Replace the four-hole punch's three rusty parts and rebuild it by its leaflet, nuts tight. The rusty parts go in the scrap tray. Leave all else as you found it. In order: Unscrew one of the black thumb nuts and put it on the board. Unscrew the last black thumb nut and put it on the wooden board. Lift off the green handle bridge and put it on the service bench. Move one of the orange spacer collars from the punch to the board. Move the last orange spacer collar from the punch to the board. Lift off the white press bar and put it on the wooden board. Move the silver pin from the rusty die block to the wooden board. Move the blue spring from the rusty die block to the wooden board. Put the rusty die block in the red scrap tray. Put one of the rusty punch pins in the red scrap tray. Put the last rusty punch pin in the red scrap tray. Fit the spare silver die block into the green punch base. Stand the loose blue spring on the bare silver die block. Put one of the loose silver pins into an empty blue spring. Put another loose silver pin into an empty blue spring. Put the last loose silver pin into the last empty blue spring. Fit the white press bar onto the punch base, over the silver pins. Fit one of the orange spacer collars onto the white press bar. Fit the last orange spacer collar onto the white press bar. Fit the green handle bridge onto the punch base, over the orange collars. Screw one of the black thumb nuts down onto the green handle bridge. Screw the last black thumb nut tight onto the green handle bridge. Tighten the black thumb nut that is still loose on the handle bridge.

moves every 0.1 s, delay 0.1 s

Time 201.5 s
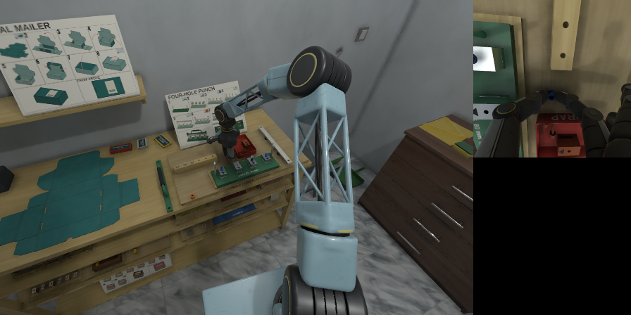C545 R488698449498600504461496592009t500481676i530620660m500514678r470616664e548558375

R501482498t500508497i500492506m500488495r500494504
R505474491i500492506r500497502e507482486
R511470482i500492505r500499500e512475480
R517475472i500492505e514471475
R521484464500500499500i500492505e515471473
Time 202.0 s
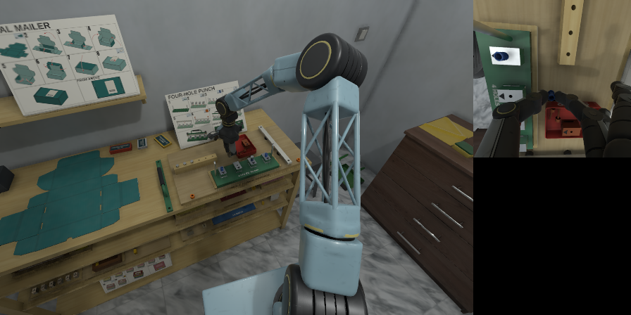C545 R492685442498600505461495592008t500482675i530609669m500513678r470604673e553547366

R522491462i500492505
R520494465i500492505
R513502476i500491504
R506509488
R502509497
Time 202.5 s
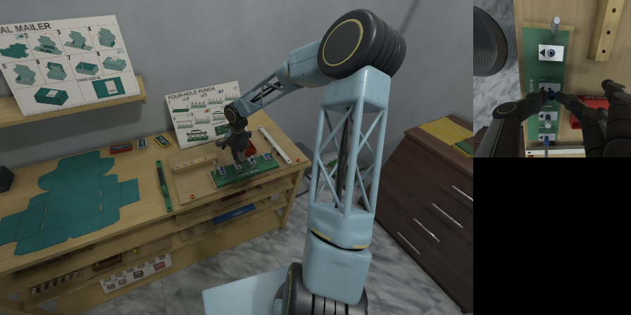C545 R501684426499600505461495592008t500482675i530596675m500513678r470602674e557538357

R501503499
hold
hold
hold
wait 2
R500502501
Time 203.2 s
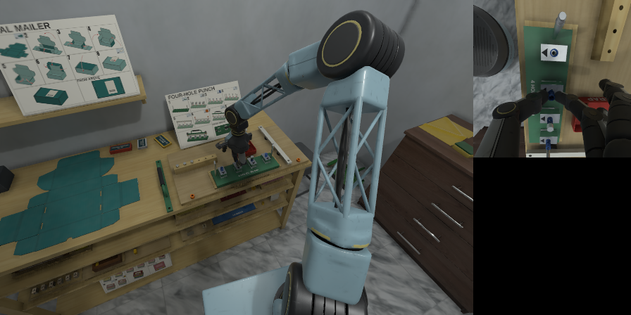C545 R501685426499600504461496592008t500482675i530595676m500513678r470602674e557538357

R500505502
R500506502
R500505501
R500503500
hold
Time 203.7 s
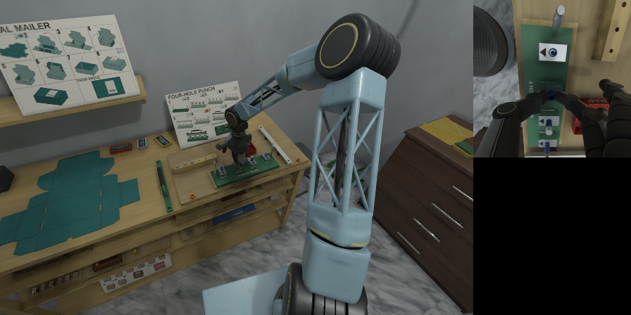C545 R501687427499600504461496592008t500482675i530595676m500513678r470602674e557540359

hold
hold
R500500500t500504499m500494498r500503498
R500501500t500501500m500499500r500501500
Rt500499500m500501500
hold
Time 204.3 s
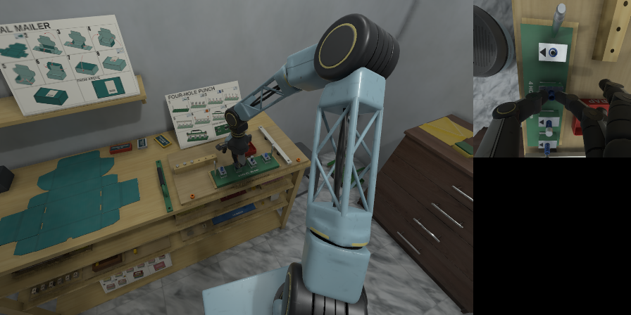C545 R501687427499600504461496592010t500481676i530595676m500515678r470602674e556540359

Rt500498500m500501500
R500499500t500498500i500502499m500501500
R500495500t500494500i500507497m500506499r500505497
R500489500t500490500i500518490m500510499r500513491
R500481500t500490500i500520488m500511500r500511493
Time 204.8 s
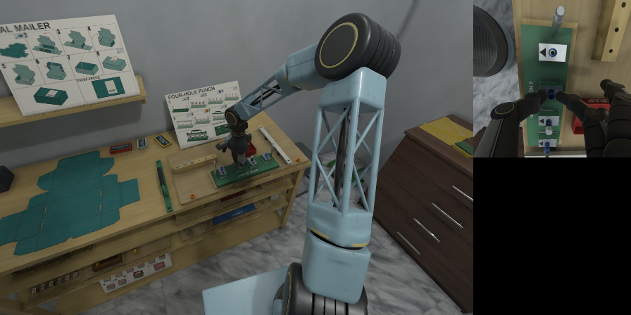C545 R501685427499600504461495592020t500476676i530602672m500520678r470607671e557539357

R500478499t500494500i500519487r500514489e506491490
R500485499i500513490r500510492
Ri500508494r500510491
Ri500505496r500506494
Ri500503498r500504496
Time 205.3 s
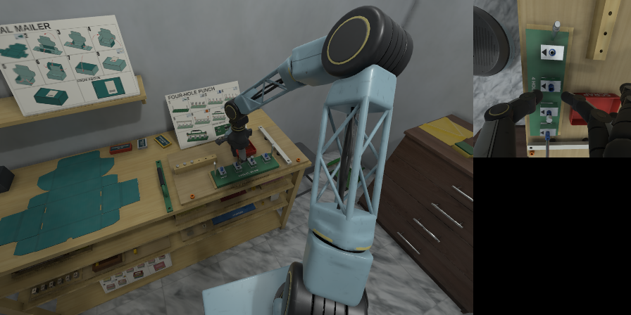C545 R501679426499600504461496592033t500470676i530623658m500527678r470622659e558536354

hold
Rt500491504m500509503
Rt500470507m500529506
Rt500450504m500550503r500501500
Rt500446498m500550498
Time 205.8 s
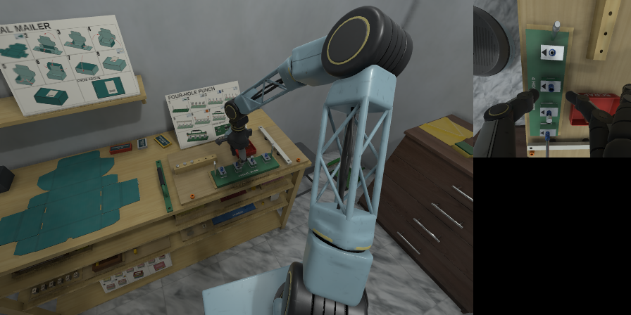C545 R501679427499600504461496592082t500448682i530625657m500553684r470625657e558536355

Rt500460494m500537494
Rm500519495
Rt500490495
Rt500495498
R500499500t500499499m500499500
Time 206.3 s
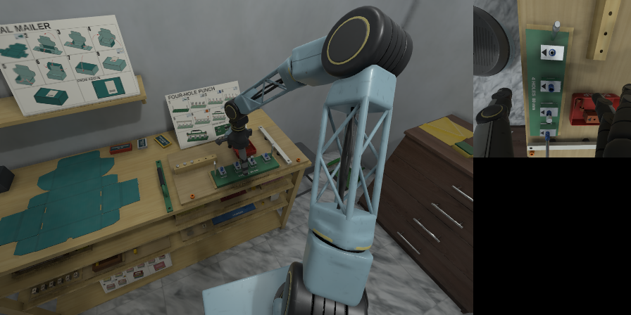C545 R501679427499600504461496592152t500408676i530625657m500590678r470625657e558536355

R500496500t500504500m500495500
R499492500t500509500m500492500
R495487500t500510499m500490499
R488484501t500510499m500490499
R472486501t500509499m500490499
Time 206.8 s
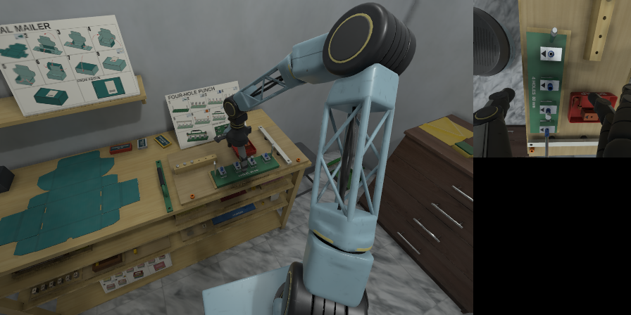C545 R498674427499600504461495592136t500419676i530625657m500578678r470625657e557534353

R458490502499500500500t500507500m500490500
R450493502498500500500t500506500m500490500e475509513
R449493502t500506500m500489500e474511514
R449493501499500499500t500507500m500488500e472511514
R448493501499500499500t500508499m500488500
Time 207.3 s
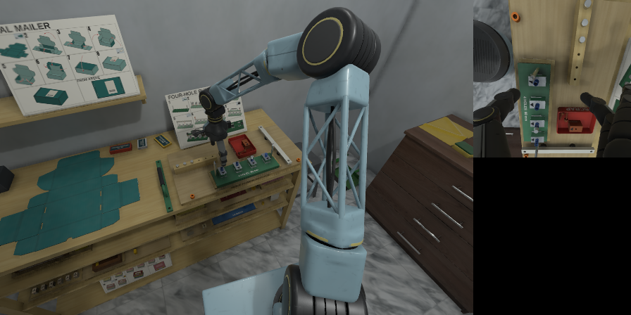C545 R472669428500600502461498592110t500428676i530625657m500562678r470625657e543538359

R448493502498500500500t500508499m500488500
R449493502t500508500m500488500
R449493502499500500500t500508500m500488495
R450496502t500509500m500488490e469518512
R458512502499500500500t500510500m500489486
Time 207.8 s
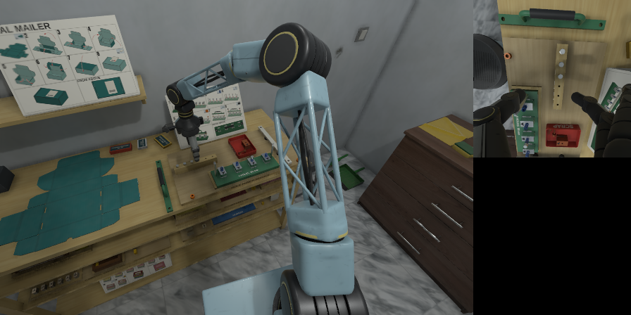C545 R444666429500600499461501592080t500439676i530625657m500543674r470625657e526547366

R470529501499500500500t500510500m500490487
R484541500t500510499m500490491
R495543500t500510495m500490496
R501535500t500511490m500498499
R501524500t500511486m500497500e499511508
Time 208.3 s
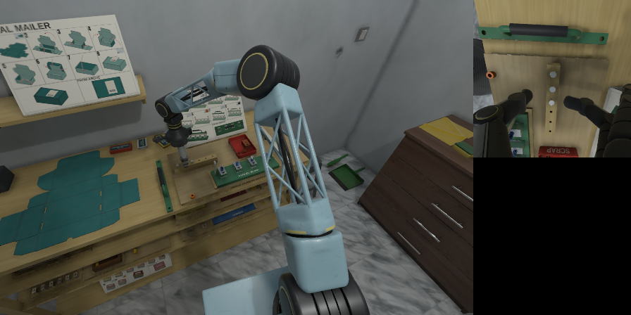C545 R436685429501600497461503592050t500455672i530625657m500528660r470625657e517558372

R501512499t500511486m500498500
R501503500t500510491
R501499500500500500500t500508495
Rt500506499
Rt500495504i500499501m500496499r500499501
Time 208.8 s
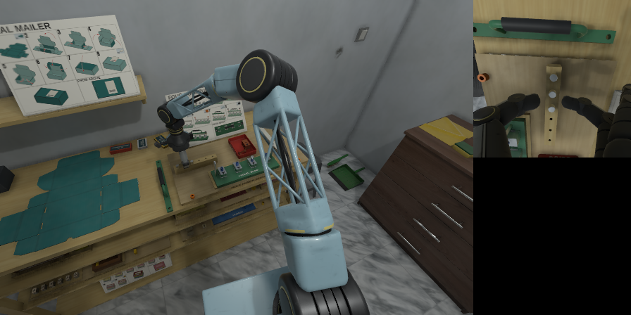C545 R436688429501600498461502592034t500469657i530625657m500527660r470625657e517560374

R500500500t500503501i500500499m500499500r500499500
hold
Ri500501499r500501499
Rm500501500r500505496
Rr500505496
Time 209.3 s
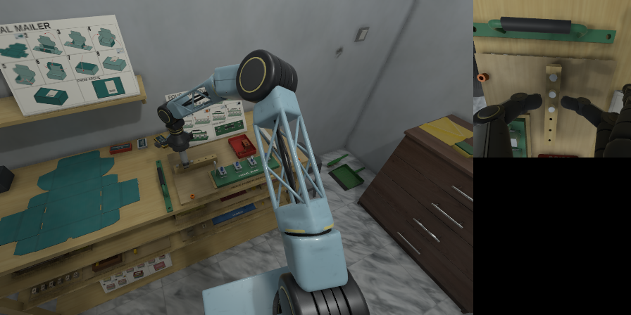C545 R436688429501600498461502592031t500471658i530625656m500525660r470622660e517560374

hold
hold
R500505501t500503500m500496500
R500511502t500505500m500495500
R500513501m500495500
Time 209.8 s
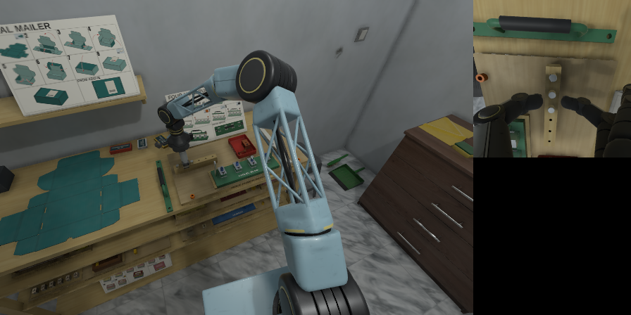C545 R436690430501600498461503592026t500474658i530625657m500523660r470623658e517561375

R501509500t500504500m500495500
R501504500t500503500m500495500
Rt500503499m500495500
Rt500504499m500495500
Rt500504499m500495500
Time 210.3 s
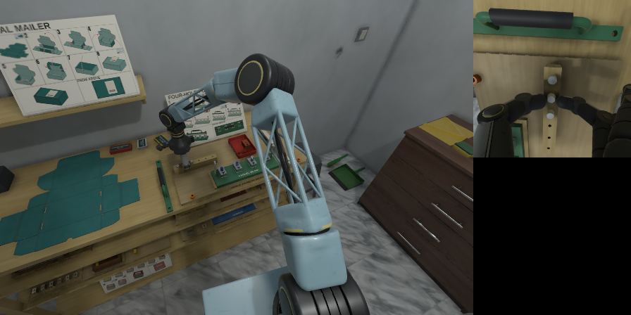C545 R436693430501600498461502592014t500479658i530625657m500516660r470623658e516562375

Rt500504500m500495500
Rt500504500m500495500
Rt500499500m500499500
Rt500501499i500498502m500497498r500500499
Rt500502498i500494505m500495497r500498502
Rt500504498i500493506m500494497r500496503
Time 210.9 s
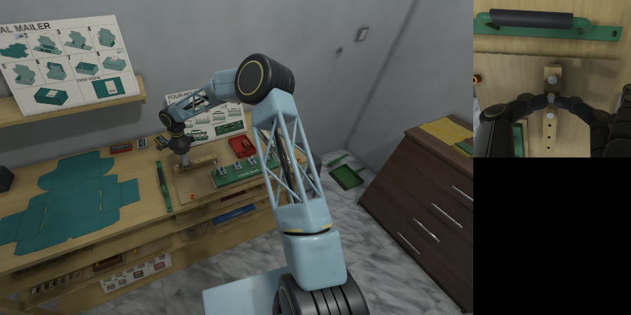C545 R436693430501600498461502592009t500481658i530624657m500513660r470622660e516562375

R500498499i500494505r500497502
R500496499i500493505r500497502
R500492500i500493505m500494497r500499501
R500488500t500504498i500492506m500492496r500500499
R500484500t500505498i500492505r500499500
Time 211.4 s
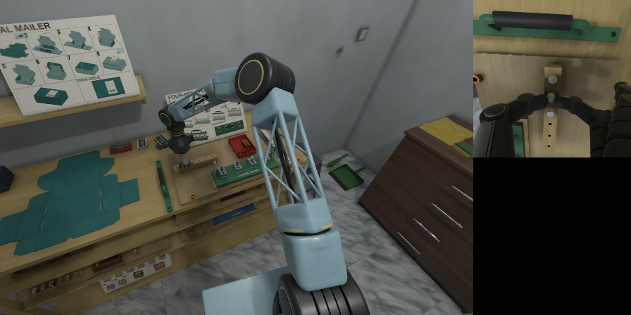C545 R436691430501600498461502592007t500482658i530614666m500512660r470613667e517561374

R500482500i500492505m500491495r500498502
R500480500t500506497i500493504m500490495r500492505
R501479500i500492504r500492505e506492495
R507477498i500492504r500492505e510489494
R516476496500501500500i500493504r500493504e514483490
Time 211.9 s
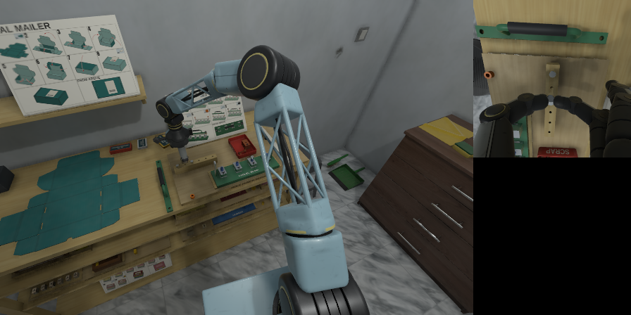C545 R436680430501600498461502592007t500482658i530602673m500512660r470605671e520555371

R528474494500506500500i500494503r500494503e520476485
R538475491499511500500e525472481
R542476490499514500500r500497501e527470478
R543477490499514499500r500496501e526471476
R543477490499514499500e524473474
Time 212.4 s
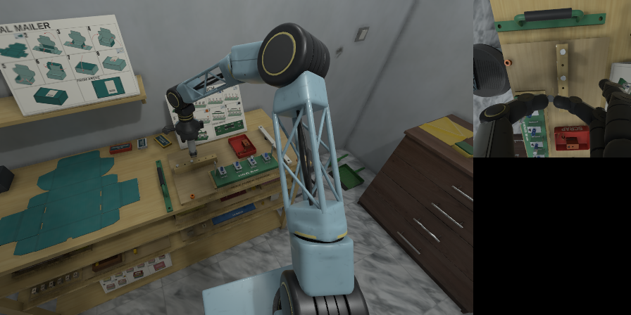C545 R454667425500600498477502597007t500482658i530595676m500512660r470598675e532540360

R543476490499514500500e524474472
R543476490499514500500e523475471
R542480490499514499500e519477473
R535499491499513499500e513487483
R527520494499512499500e508498497
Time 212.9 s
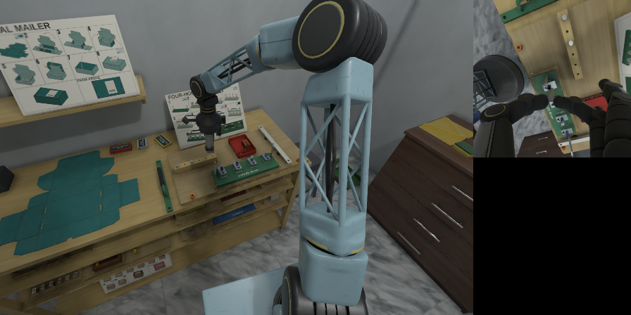C545 R477655420500600498504502600007t500482658i530595676m500512660r470595676e543527346

R515536498
R505541499500502500500
R500534499
R499522500
R500510500
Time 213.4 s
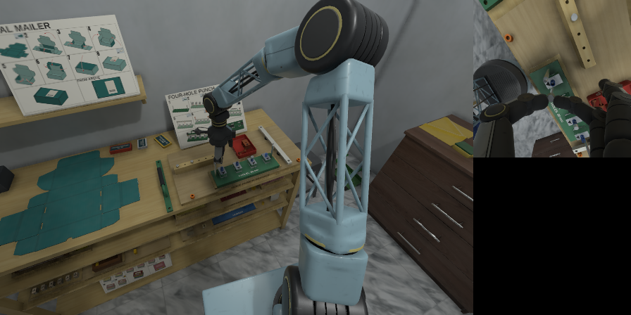C545 R482673418500600497512503599007t500482658i530595676m500512660r470595676e543532352

R500503500
hold
hold
hold
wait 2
R500501500499500501500
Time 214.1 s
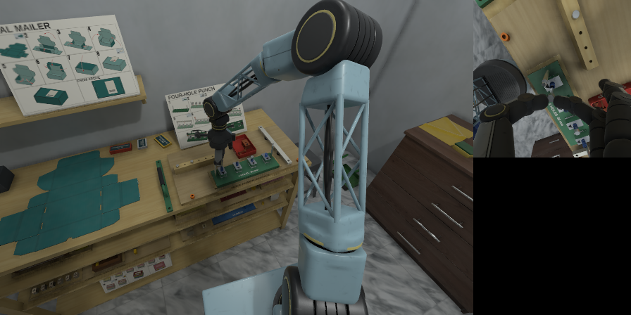C545 R482675418500600498512502599007t500482658i530595676m500512660r470595676e542533352

R501503501498500502500
R502504503496500502500
R501505502497500502500
R500506501
R501505500
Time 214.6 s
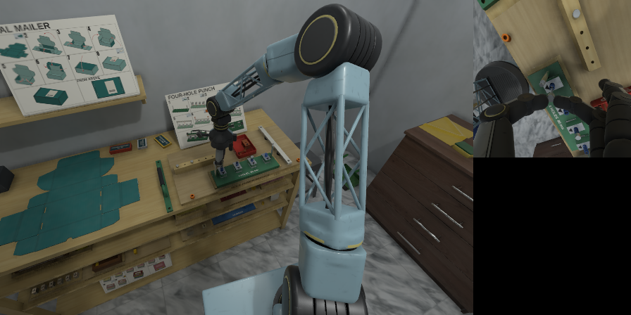C545 R483677419497600494512507599007t500482658i530595676m500512660r470595676e545536356

R501505500
R500506500
R499506500
R500506500
R500505500
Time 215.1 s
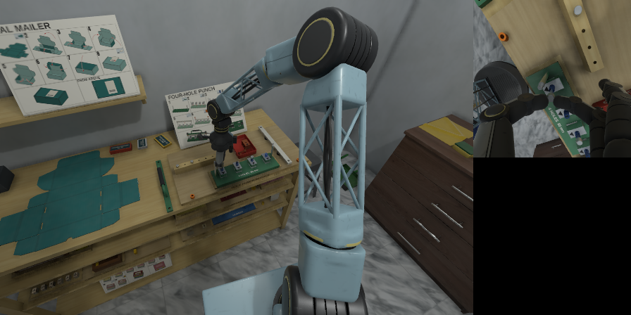C545 R483680419497600494512507599007t500482658i530595676m500512660r470595676e545537357

R500505500
R500505500
R500506500
R500505500
R500505500
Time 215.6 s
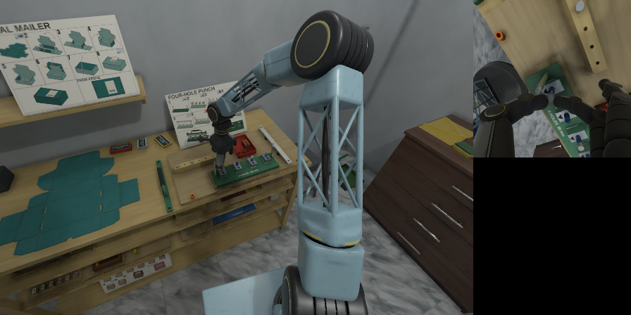C545 R483683419497600494512507599007t500482658i530595676m500512660r470595676e544538359

R501505500e503505505
R501506500e503505505
R500506500
hold
hold
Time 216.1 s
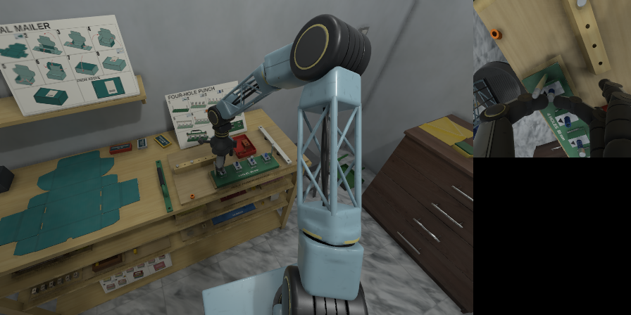C545 R483686419497600494512507599007t500482658i530595676m500512660r470595676e544540360

hold
hold
R500501500499500500500t500505498m500493497
Rt500502499m500498499
Rt500499500m500501500
hold
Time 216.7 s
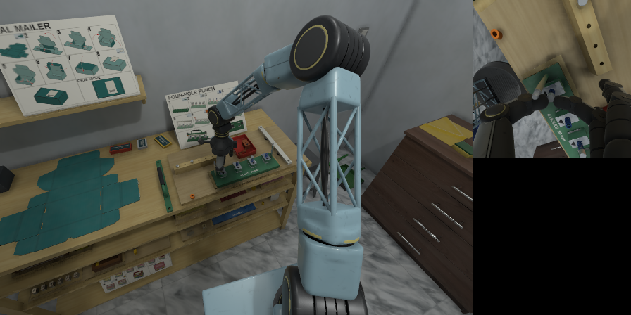C545 R483686419497600493512508599007t500481658i530595676m500512661r470595676e544541361

Rt500498500m500501500
Rt500498500m500502500
R500498500t500497500i500510495m500505500r500510495
R500495500t500494500i500519490m500508500r500519489
R500488500t500491500i500520488m500511500r500518490
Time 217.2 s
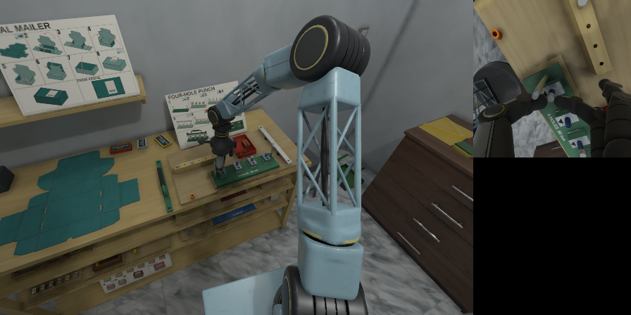C545 R483686419497600493512508599013t500479658i530599674m500515660r470599674e545540360

R500478500i500516489m500509500r500515491
R499464500t500496500i500511491r500510493
R495457501i500512490r500510492
R480472507500497500500
R463495513500494499500i500505496e483514515
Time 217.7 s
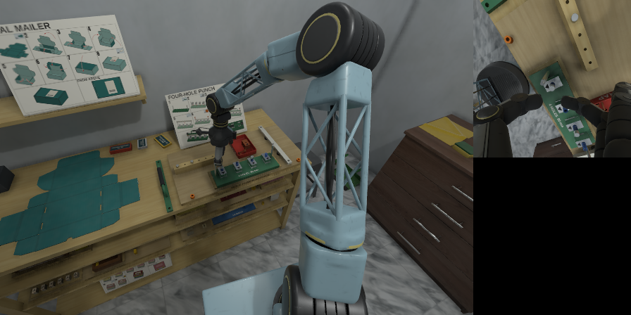C545 R481669420496600494512507599030t500472658i530621660m500525660r470621660e544534354

R456513516500489499500i500502498
R457520515501484499500r500501499
R459521514502481499500
R458522514503481500500
R459522514503482500500
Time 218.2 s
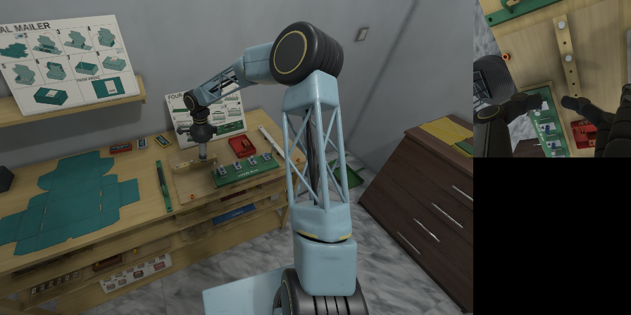C545 R458677428500600494485506599031t500472658i530624657m500526661r470624657e530548367

R464521512502483500500e477529520
R475521508502487500500e485523515
R489518504502492500500
R497510501502496500500
R499503500
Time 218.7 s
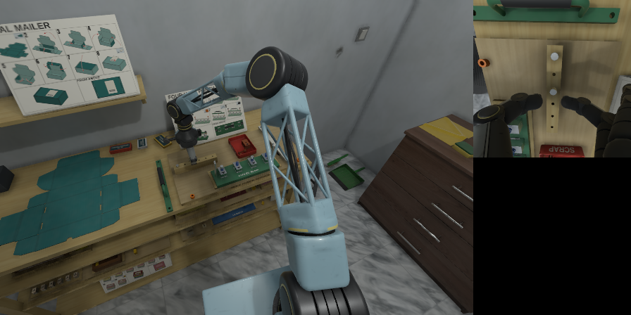C545 R444687433502600497462504592031t500472658i530625657m500526661r470624657e522559375

hold
R501499500500500501500
hold
hold
hold
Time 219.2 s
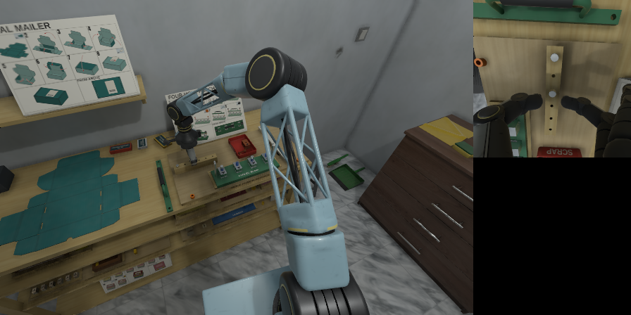C545 R444688433501600497461503592031t500472658i530625657m500526661r470624657e523559374

hold
hold
R500506501t500504500m500496500
R500512502t500505500m500494500
R500513501t500505500
R500510500t500504500m500494500
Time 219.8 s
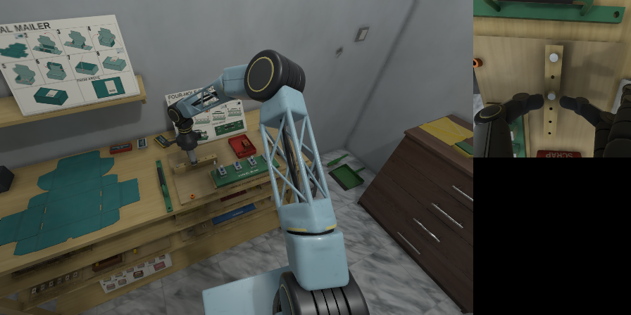C545 R444692433501600497461503592022t500475658i530625657m500521661r470624657e522561376

R500505500t500503500m500494500
Rt500503500m500494500
Rt500504499m500494499
R500499500500499500500t500504499m500494499
Rt500504500m500495500
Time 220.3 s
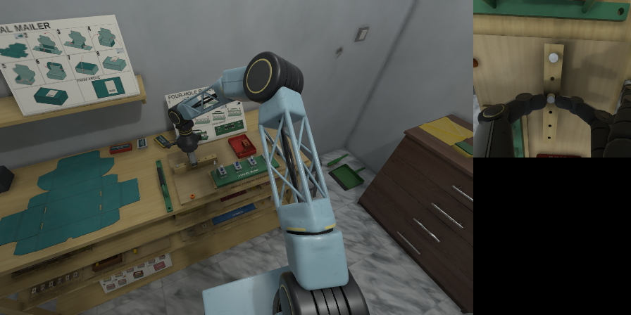C545 R444693434501600497461503592010t500480658i530625657m500513660r470624657e521562376

Rt500504500m500501500
Rt500501499i500499501m500497498r500499501
Rt500501498i500495504m500494496r500495504
R500498500i500493506r500493506
R500496500t500502499i500493506m500494498r500493506
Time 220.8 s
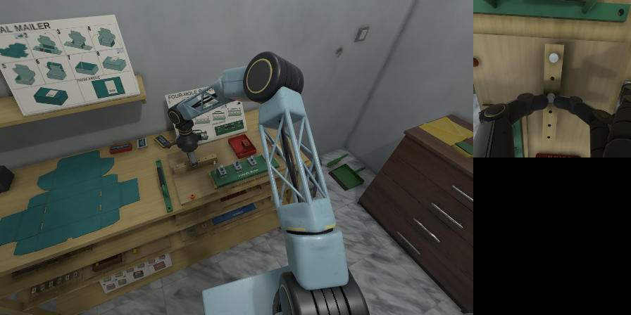C545 R444693434501600497460503592008t500481658i530621660m500512660r470621660e522562376

R500492499t500503499i500492506r500493505
R500489499t500504498i500492506m500494497r500492506
R500484500t500505498i500493505m500493497r500492505
R501482500i500492505m500492496r500492505
R501480500t500506497i500493505m500491495r500492505
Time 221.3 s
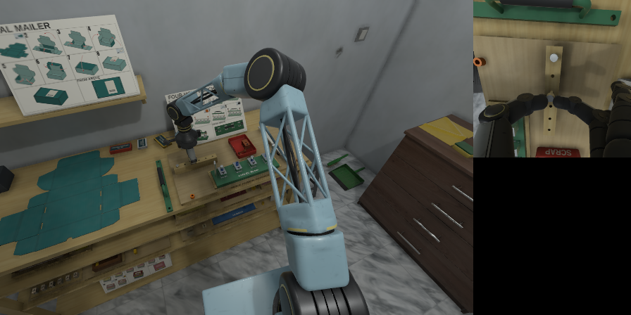C545 R444686433501600497460503592007t500481658i530610668m500511660r470609668e522558374

R501479500i500492505r500492505e505491495
R504476500i500493504r500492504e508489494
R511475499i500497502r500491504e511486491
R525481497i500497501r500493504e519483489
R540491495e527483489
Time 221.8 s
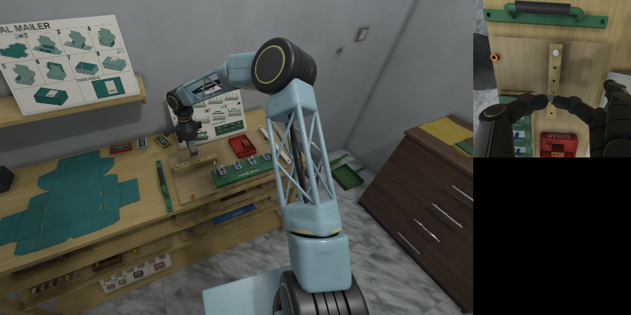C545 R450674433501600498460503592007t500481658i530602673m500511660r470598674e528551369

R546498495e530484489
R547500494i500496502r500498501e530485489
R547501494e529486489
R547501494500500499500i500495502e528488488
R547502494e528489488
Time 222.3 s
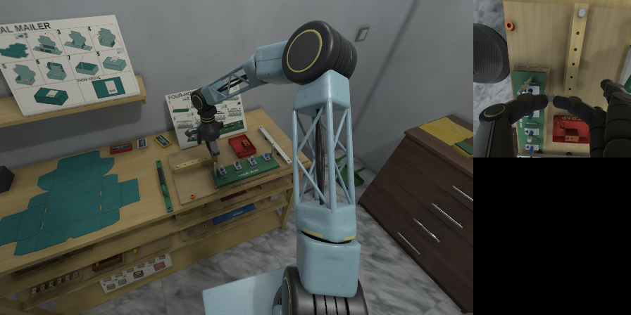C545 R476674429501600498460502592007t500481658i530597676m500511660r470595676e544542363

R547501494
R546501495
R542501495
R531500496
R520500498
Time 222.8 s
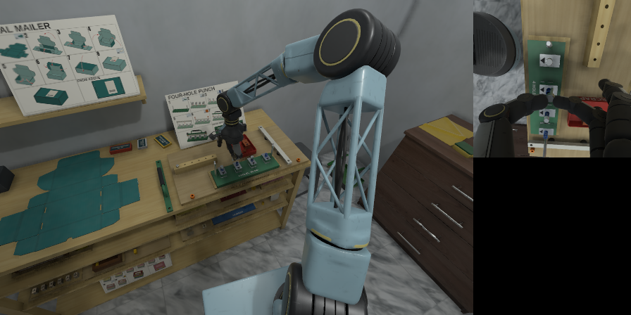C545 R498674427501600498460502592007t500481658i530595676m500511660r470595677e556537356

R510500499
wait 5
R500500500
hold
hold
R500501501499500500500
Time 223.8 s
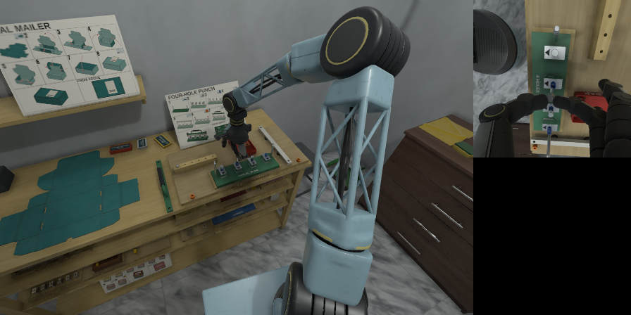C545 R501675426501600497460503592007t500481658i530595676m500511660r470595677e558537355

R500503502497500500500
R500505503496500500500
R500505503496500500500
R500504502497500500500
R500503501
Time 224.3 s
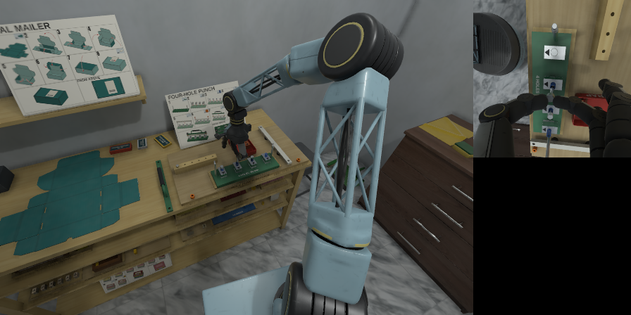C545 R501677427501600492460508592007t500481658i530595676m500511660r470595677e558541359

R500503500e504504503
R500504500e504503502
R501505500
R500505500
R500506500
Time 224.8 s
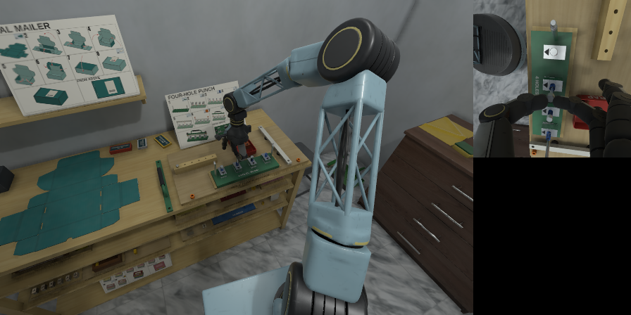C545 R501679427501600491460509591007t500481658i530595676m500511660r470595677e559542361

R500506500
R500505499
R500505499
R500505500
R500506500
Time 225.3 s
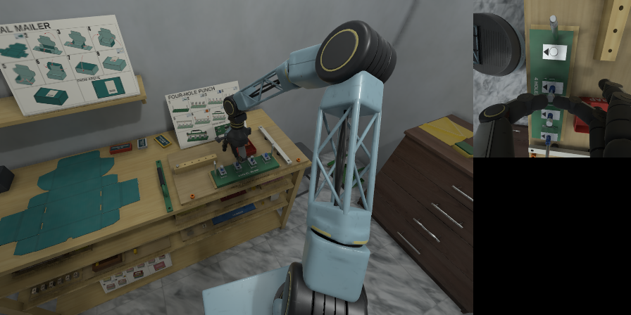C545 R501682427502600491460509591007t500481658i530595676m500511660r470595677e559544362

R500506500
R500505500
R500505500
R500506499
R500506500
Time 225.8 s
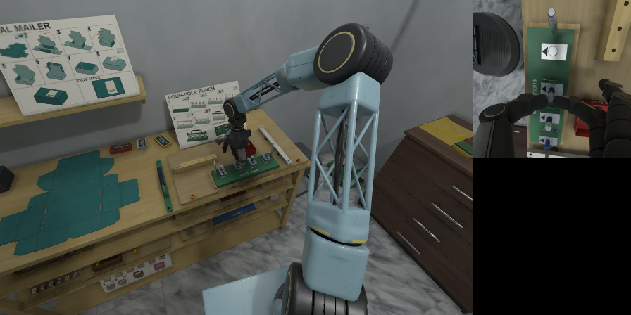C545 R501685427501600491460509591007t500481658i530595676m500511660r470595677e558545363

R500503500
hold
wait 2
Rm500493497
R500501500t500502499m500497499
Rt500499500m500501500
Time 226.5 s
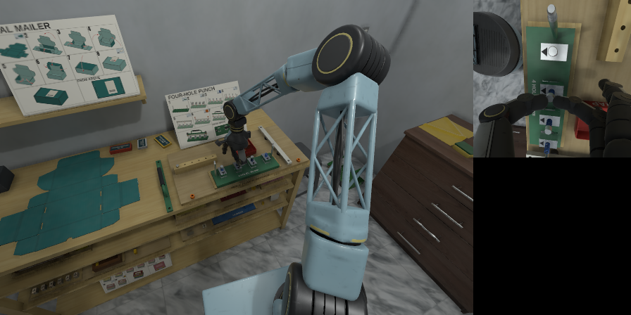C545 R501686427502600491460509591007t500481658i530595676m500511660r470595677e558546364

hold
Rt500498500
Rm500502500
R501499500t500496500m500503500
R501496500t500494500i500509496m500508500r500509496
R500488500t500492500i500517491m500511500r500517491
R499480500t500493500i500517491m500511500r500521487
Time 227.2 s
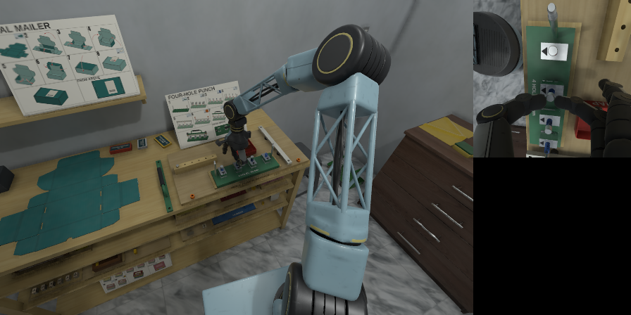C545 R501685427502600491460509591017t500476658i530599675m500517660r470599675e558544363

R495470499t500496500i500516489r500519487e502488488
R487464500t500499500i500514489r500513490
R472473499i500512491r500509493
R457489499500500500500r500505496
R450500499i500504497r500503497
